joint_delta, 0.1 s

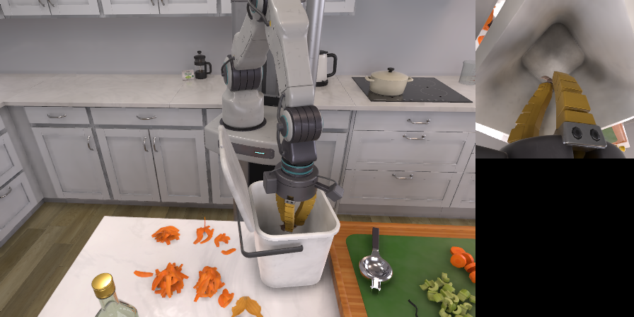R joints -37 44 103 33 125, 405 262 111, 0 0 -100, -100 -3 0, 6. Torso joints 536. Camera 945 373 599, -79 -35 -51, -40 92 -2

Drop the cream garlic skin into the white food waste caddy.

R500501498501500540
